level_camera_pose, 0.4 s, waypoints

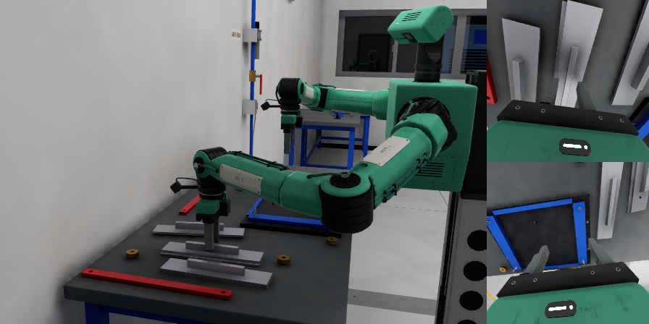R 164 313 1573, 0 100 0, 21 0 98, 81. L -74 464 1086, 0 100 1, 24 -1 97, 37. Base. Camera 1356, 0 23 97, 100 -1 0
R541578643500600500521500598081 L482616521500600501524499597037 B500500500

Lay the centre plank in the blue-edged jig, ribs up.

R539586665500600500520500598067 L482619521499600500524500597000
